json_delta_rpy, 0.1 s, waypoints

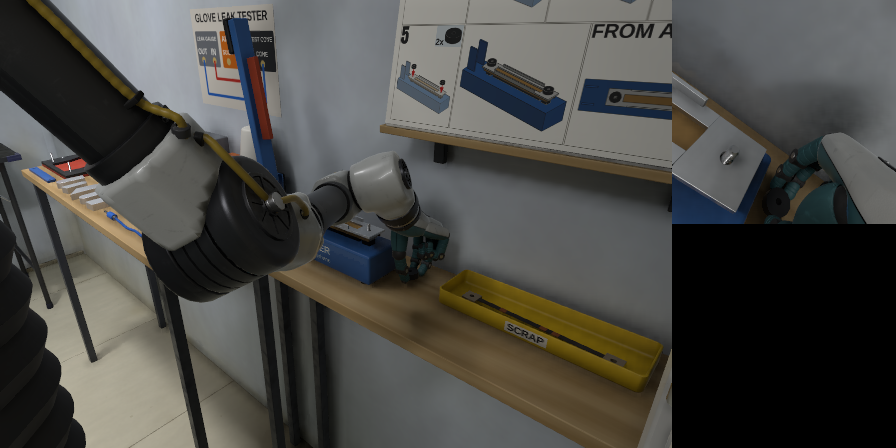R 456 -540 20, 0 0 -100, 77 -64 0, 21, tips 15 28 124, 24 64 126, 6 63 124, -10 40 59, -21 40 53. Base. Camera -236 -478 424, 91 9 -41, 8 -100 -3

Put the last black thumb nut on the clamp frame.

{"arm": {"position": {"x": -4.9, "y": 7.4, "z": 33.7}, "grip": 0.07, "thumb": {"thumb_x": 2.0, "thumb_y": 10.0, "thumb_z": -2.0}, "index": {"index_x": -1.2, "index_y": -6.6, "index_z": -1.4}, "middle": {"middle_x": -0.1, "middle_y": -2.2, "middle_z": -0.8}, "ring": {"ring_x": 0.0, "ring_y": 1.0, "ring_z": -1.3}, "little": {"little_x": 0.1, "little_y": 0.7, "little_z": -1.3}}, "base": {"forward": 0.4, "left": 0.2, "turn_left": 0.0}}
